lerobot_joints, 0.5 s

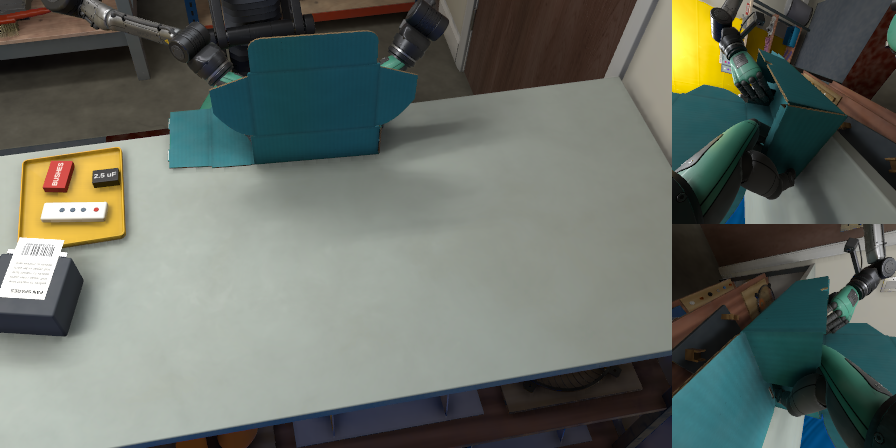R joints 30 37 -42 110 41 -45 -56, 533 -66 820, 69 -4 -72, 6 100 0, 0, tips 13 38 123, 21 52 126, 4 50 125, -13 47 122, -28 49 110. L joints 32 36 -24 95 74 -66 -88, 555 154 834, 52 -9 -85, 13 99 -3, 22, tips 15 -31 123, 21 -68 125, 4 -67 124, -12 -68 122, -28 -70 109. Torso joints 239. Base. Camera 1480 -145 1885, -55 14 -82, 23 97 1
{"right_j1.pos": 29.8, "right_j2.pos": 37.4, "right_j3.pos": -41.8, "right_j4.pos": 109.8, "right_j5.pos": 40.9, "right_j6.pos": -44.6, "right_j7.pos": -55.6, "right_grip.pos": 0, "right_thumb_x.pos": 13.5, "right_thumb_y.pos": 38.1, "right_thumb_z.pos": 123.4, "right_index_x.pos": 20.5, "right_index_y.pos": 52.1, "right_index_z.pos": 125.9, "right_middle_x.pos": 3.7, "right_middle_y.pos": 50.1, "right_middle_z.pos": 124.5, "right_ring_x.pos": -12.8, "right_ring_y.pos": 47.1, "right_ring_z.pos": 121.7, "right_little_x.pos": -28.0, "right_little_y.pos": 49.4, "right_little_z.pos": 109.6, "left_j1.pos": 32.4, "left_j2.pos": 35.8, "left_j3.pos": -23.8, "left_j4.pos": 95.4, "left_j5.pos": 74.2, "left_j6.pos": -66.3, "left_j7.pos": -87.7, "left_grip.pos": 23, "left_thumb_x.pos": 14.9, "left_thumb_y.pos": -30.5, "left_thumb_z.pos": 122.7, "left_index_x.pos": 20.7, "left_index_y.pos": -68.5, "left_index_z.pos": 124.8, "left_middle_x.pos": 3.8, "left_middle_y.pos": -66.9, "left_middle_z.pos": 124.5, "left_ring_x.pos": -12.2, "left_ring_y.pos": -67.8, "left_ring_z.pos": 121.6, "left_little_x.pos": -28.0, "left_little_y.pos": -69.8, "left_little_z.pos": 109.0, "t1.pos": 238.6, "forward.pos": 0.0, "left.pos": 0.0, "turn_left.pos": 0.0}

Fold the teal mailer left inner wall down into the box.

{"right_j1.pos": 29.8, "right_j2.pos": 37.2, "right_j3.pos": -42.3, "right_j4.pos": 108.5, "right_j5.pos": 41.2, "right_j6.pos": -43.9, "right_j7.pos": -56.3, "right_grip.pos": 0, "right_thumb_x.pos": 15.2, "right_thumb_y.pos": 51.1, "right_thumb_z.pos": 119.2, "right_index_x.pos": 19.6, "right_index_y.pos": 41.9, "right_index_z.pos": 121.5, "right_middle_x.pos": 3.9, "right_middle_y.pos": 47.8, "right_middle_z.pos": 123.4, "right_ring_x.pos": -12.4, "right_ring_y.pos": 45.6, "right_ring_z.pos": 121.0, "right_little_x.pos": -27.9, "right_little_y.pos": 49.4, "right_little_z.pos": 109.6, "left_j1.pos": 32.3, "left_j2.pos": 36.3, "left_j3.pos": -24.2, "left_j4.pos": 95.8, "left_j5.pos": 72.2, "left_j6.pos": -65.8, "left_j7.pos": -86.2, "left_grip.pos": 1, "left_thumb_x.pos": 18.1, "left_thumb_y.pos": -48.0, "left_thumb_z.pos": 117.8, "left_index_x.pos": 20.9, "left_index_y.pos": -55.9, "left_index_z.pos": 121.8, "left_middle_x.pos": 3.8, "left_middle_y.pos": -57.8, "left_middle_z.pos": 122.9, "left_ring_x.pos": -12.2, "left_ring_y.pos": -61.1, "left_ring_z.pos": 121.7, "left_little_x.pos": -27.6, "left_little_y.pos": -63.2, "left_little_z.pos": 109.0, "t1.pos": 238.1, "forward.pos": 0.0, "left.pos": 0.1, "turn_left.pos": 0.0}
